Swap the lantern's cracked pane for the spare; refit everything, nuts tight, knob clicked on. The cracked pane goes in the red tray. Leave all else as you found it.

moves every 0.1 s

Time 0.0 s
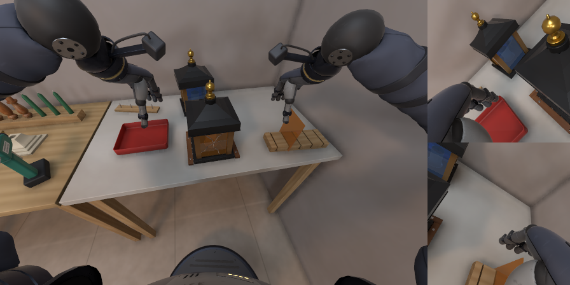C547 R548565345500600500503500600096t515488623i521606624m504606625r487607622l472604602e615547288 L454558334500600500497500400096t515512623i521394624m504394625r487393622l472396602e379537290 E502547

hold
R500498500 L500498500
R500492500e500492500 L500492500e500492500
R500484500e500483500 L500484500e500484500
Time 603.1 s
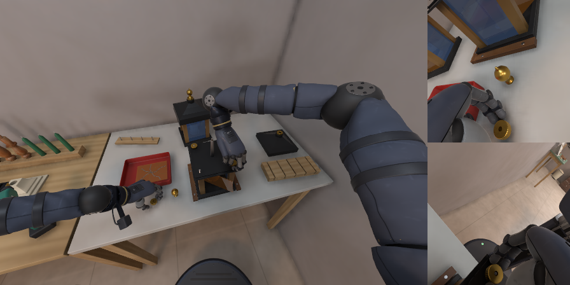C545 R514603328500600499552500414026t515526624i524567625m505566625r490543556l478541551e566540315 L436645311499600502437501422034t515478624i523428625m506428625r490460566l479461560e360559254 E500545

Rt500498500m500503500r500498502l500499502
Ri500501500r500498506l500498505
Rm501502500r500500505l500499504 Lt501500501
R500500500500505500500i500501500r500499503
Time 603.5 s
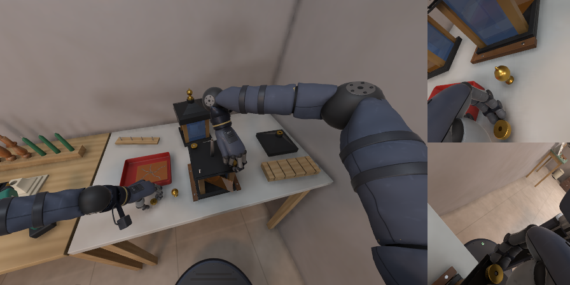C545 R514603329500600500551500414030t515524624i524569625m506569625r490541561l478540555e565540315 L436645311499600502437501422034t515478624i523428625m506428625r490460566l479461560e360559254 E500545

R500500500500524500500r500500502l500500502e511499498
R500500501500543500500r500500502
R501500501500552500500r500500502e532502493
R501501500500553500500r500500502l501500502 Lt500501500
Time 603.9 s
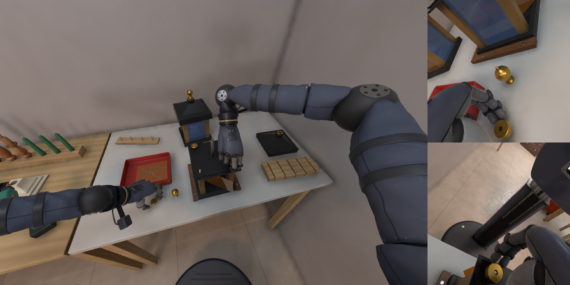C545 R514604329500600500502500400031t515524624i524570625m506569625r490541563l478540557e574541314 L436645311499600502437501422034t515478625i523428625m506428625r490460566l479461560e360559254 E500545

R501500500500553500500r500500502e542497485
R500499499500554501500r500500502
R500499499500554501500l500500501e543491478
R500499500500554501500
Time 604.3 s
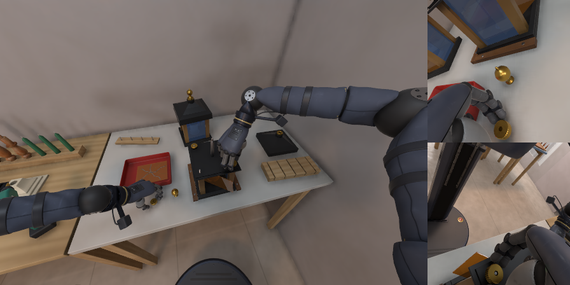C545 R514604329501600500431501428031t515524624i524570625m506569625r490541565l479540559e591539306 L436645311499600502437501422034t515478624i523428625m506428625r490460566l479461560e360559254 E500545

R501499500500553501500l500499501e535484474
R500500499500553501500
R500500499501551500500e517467475
R499499499501547501500e501453478
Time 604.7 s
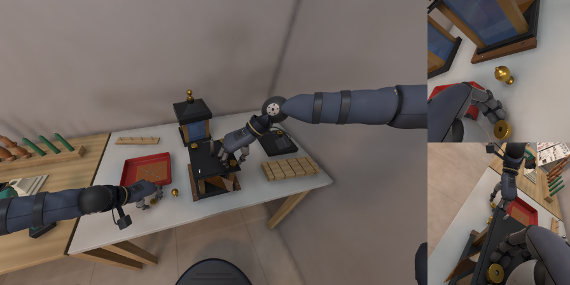C545 R514604329501600500400501496031t515524624i524570625m506569625r490541566l479539560e602529296 L436645311499600502437501422034t515478624i523428625m506428625r490460566l479461560e360559254 E500545

R499498500500535501500
R499499500500522501500
R500500500500515500500
R501500500500513500500
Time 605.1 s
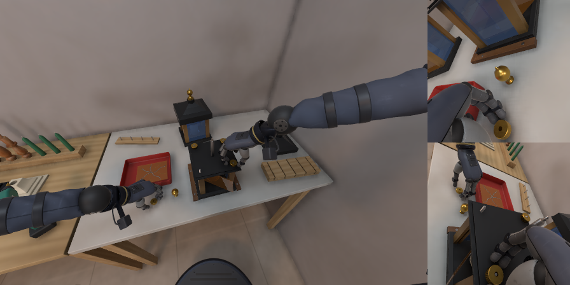C545 R514603329500600500406500535031t515524624i524570625m506569625r490541566l479539560e597513291 L436645311499600502437501422034t515478624i523428625m506428625r490460566l479461560e360559254 E500545

R500500500500513499500e474469494
R500500500500513499500e478476495
R500500499500513500500e487486496
R500500499500513500500e494494498
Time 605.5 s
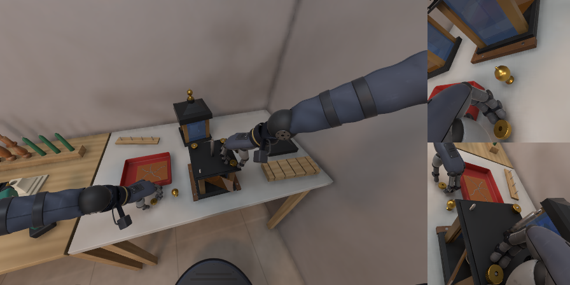C545 R514603329500600500415500552031t515524624i524570625m506569625r490541566l479539560e589504289 L436645311499600502437501422034t515477624i523428625m506428625r490460566l479461560e360559255 E500545

R500501499500518500500e510511503
R500501500500524500500e526530508
R500499502501529500500e523534511
R501499502500532500500
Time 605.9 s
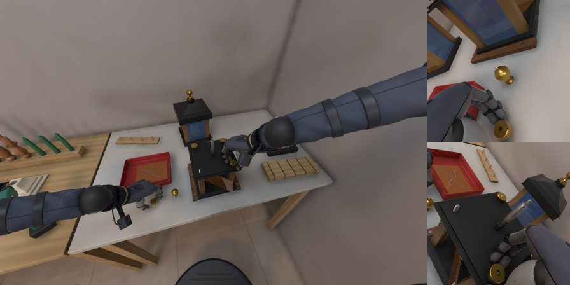C545 R514603328500600500436501577031t515524624i524570625m506569625r490541566l479539560e595512292 L436645311499600502437501422034t515478624i523428625m506428625r490460566l479461560e360559254 E500545

R500499501500541500500
R498500500500549500500e466498520
R498500500500553500500
R499500500500553499500e447492520
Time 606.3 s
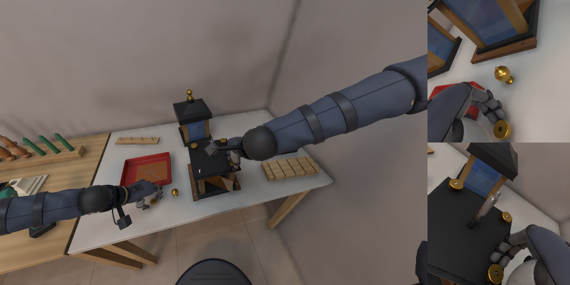C545 R514603329499600500497500600031t515524624i524570625m506569625r490541566l479539560e585513299 L436645311499600502437501422034t515478624i523428625m506428625r490460566l479461560e360559255 E500545

R500501500500553499500
R500501500500554499500
R500501499499554499500e463516517
R500501499499553499500t500505500i500495500m500495500
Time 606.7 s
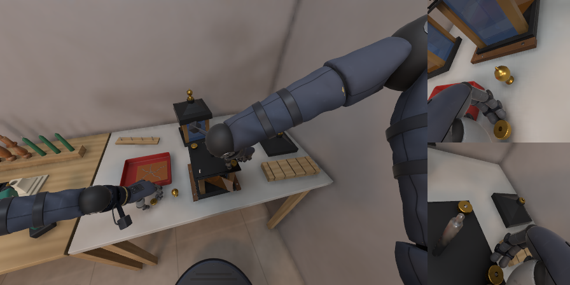C545 R514603329499600501561500579031t515524624i524570625m506569625r490541566l479539560e566516306 L436645311499600502437501422034t515478624i523428625m506428625r490460566l479461560e360559255 E500545

R500501500499553500500
R500501500499549500500t500505500i500495500m500495500
R500500499499530499500t500505498m500498499
R500500500t502521493i499492497m499492496r500500498l500501498
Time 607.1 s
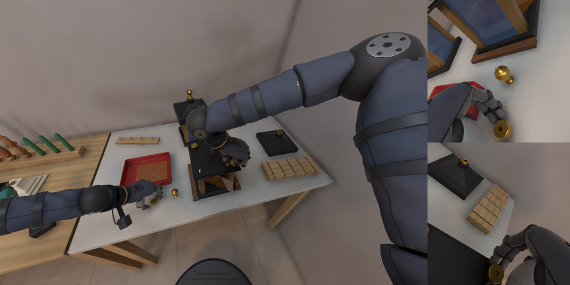C545 R514603329500600500599500517022t515528624i524565625m507565625r490541566l479539560e558521310 L436645311499600502437501422034t515478624i523428625m506428625r490460566l479461560e360559254 E500545

R500500500500501500500t504534485i497485494m499485492r500500497l501500497
Rt505537483i497483493m499483492l501501497
R501500500500495500500t505538481i497481493m499482492r500500497l501501497
R501500500500476500500r500500497
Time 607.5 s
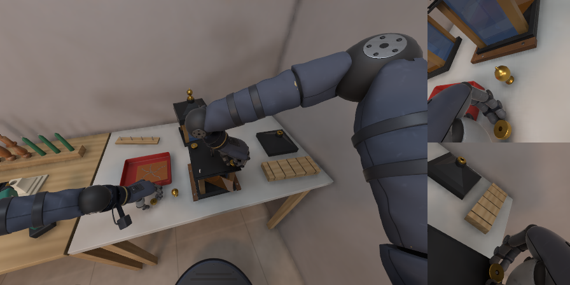C545 R514603329500600500598500518017t515531623i523563624m505563624r490541562l479540556e558521310 L436645311499600502437501422034t515478624i523428625m506428625r490460566l479461560e360559254 E500545

R501500500500457500500t504537482l500500498e517488493
R501500500500448500500t503532486i498483494m501486494r500500497l500500498
R502500500500446500500t502527489i498487495m502489495l500500498
R501500500500446500500t501522493i499490497m502491497r500501497l500501498e541493488 Lt500502500
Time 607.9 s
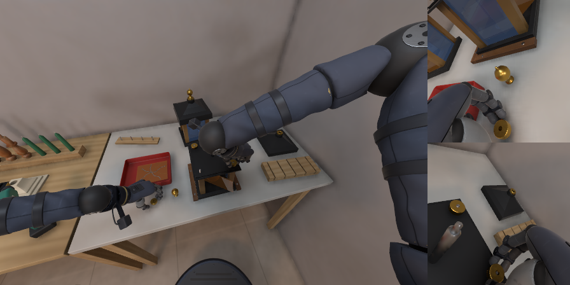C545 R514603329500600500564500576017t516531623i524563625m505562624r491541559l479540553e568517307 L436645311499600502437501422034t515477624i523428625m506428625r490460566l479461560e360559255 E500545

R501500501500446500500t500517495i499492498m501494498l500501498
R500500501500446500500t499514496i499494499m500495499r499501498e551502483
R500500500500446501500t500511497i499496499m500497499l500501499e552505479 Lt500502501
R500500500500446501500t500508498i499498499m500498499r499501499l500501499
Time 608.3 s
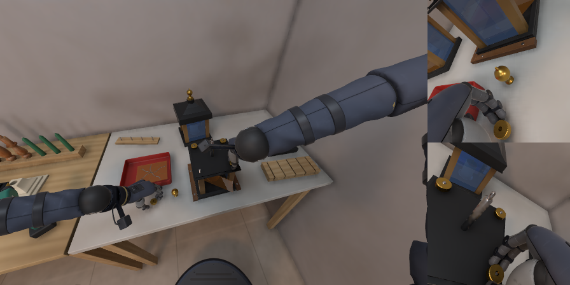C545 R514603329500600500492500600018t514530624i524563625m506563625r490542557l478541551e587517300 L436645311499600502437501422034t515478624i523428625m506428625r490460566l479461560e360559255 E500545

R500500500500448500500e542508478
R500501500500456500500t500511497i499496499m500495499r500501499e527502482
R500501500500464501500t501518494i499492497m500492497r500501500e511491486 Lt501501500
R500500500500468501500t501523492i499489497m500490496
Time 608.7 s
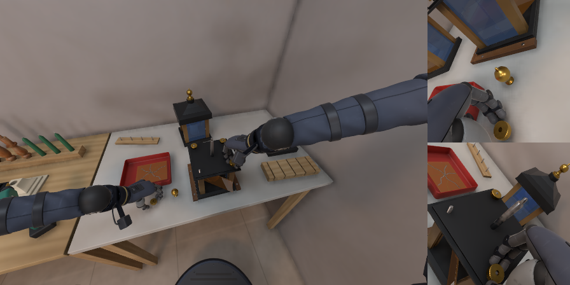C545 R514603329501600500433501575018t514530624i523564625m506564625r490543556l478542551e599517293 L436645311499600502437501422035t515478625i523428625m506428625r490460566l479461560e360559255 E500545

R500500501500470501500t502523492m500490496e501493494
R499500501500473501500t502524492i498488497m500488496e510513500
R499500501500475501500t503523492i498489497m500489496e519533504
R500500501500475500500t503522493i498491497m500491496e520544507
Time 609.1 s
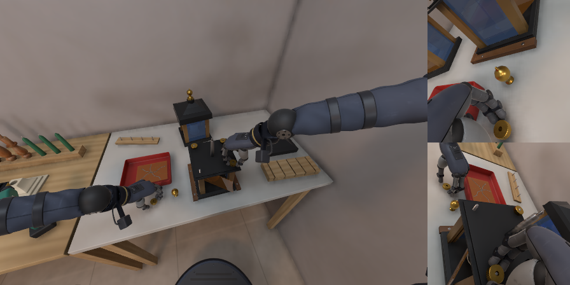C545 R514603329500600500409500542017t513530624i524562625m506563625r490543556l478542551e603521292 L436645311499600502437501422035t515478625i523428625m506428625r490460566l479461560e360559255 E500545

R500500501500473500500t502516495i499495498m500494497r500500499
R500500501500468500500t501511497i499497499m500496499
R499500500500464500500t501509498i499497499m500497499
R499501500500458500500i499496499m500496499
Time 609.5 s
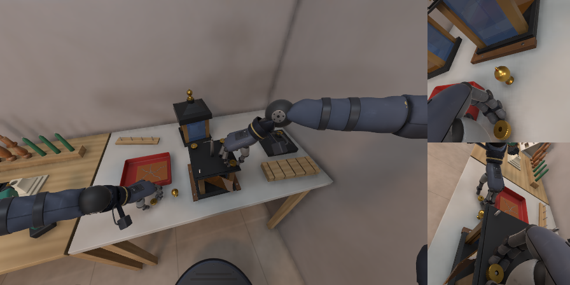C545 R514603329501600500400501499019t514530624i524563625m506564625r490543556l478542551e606537296 L436645311499600502437501422035t515478625i523428625m506428625r490460566l479461560e360559255 E500545

R499501500500452500500 Lt501500500
R499501500500448500500t500510497e468518526
R499501500500446500500
R499501500500446500500e456507526
